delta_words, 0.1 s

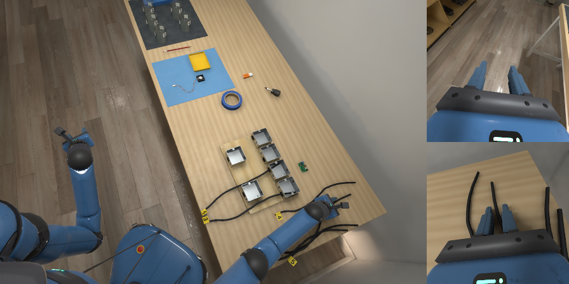R 617 1029 181, 77 57 28, 34 0 -94, 22. L -507 886 421, -46 57 68, 83 0 56, 48. Base. Camera 1048, 6 91 41, 100 -6 0

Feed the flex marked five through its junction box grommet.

R down 1 tipaway 0 close 22 L right 0 B500500500
